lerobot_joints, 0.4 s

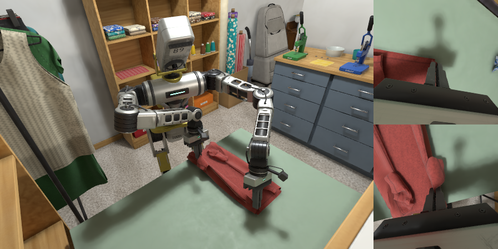R joints 102 10 -105 119 -98 77 93, 330 12 847, 22 -1 -97, 28 -96 8, 4. L joints 89 25 -101 66 -94 55 65, 634 119 824, 38 -19 -90, 29 -91 31, 4. Torso joints 323. Base. Camera 998 -237 1523, -79 24 -57, 34 94 -7
{"right_j1.pos": 102.2, "right_j2.pos": 10.2, "right_j3.pos": -105.4, "right_j4.pos": 118.6, "right_j5.pos": -98.0, "right_j6.pos": 77.5, "right_j7.pos": 92.7, "right_grip.pos": 3, "left_j1.pos": 88.7, "left_j2.pos": 24.8, "left_j3.pos": -100.9, "left_j4.pos": 66.3, "left_j5.pos": -94.2, "left_j6.pos": 54.8, "left_j7.pos": 64.7, "left_grip.pos": 4, "t1.pos": 322.8, "forward.pos": 0.0, "left.pos": 0.0, "turn_left.pos": 0.0}

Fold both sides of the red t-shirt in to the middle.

{"right_j1.pos": 101.1, "right_j2.pos": 2.1, "right_j3.pos": -106.2, "right_j4.pos": 113.9, "right_j5.pos": -97.8, "right_j6.pos": 79.9, "right_j7.pos": 95.1, "right_grip.pos": 1, "left_j1.pos": 85.8, "left_j2.pos": 31.0, "left_j3.pos": -98.8, "left_j4.pos": 71.0, "left_j5.pos": -93.4, "left_j6.pos": 48.1, "left_j7.pos": 62.8, "left_grip.pos": 6, "t1.pos": 322.8, "forward.pos": 0.0, "left.pos": 0.0, "turn_left.pos": 0.0}
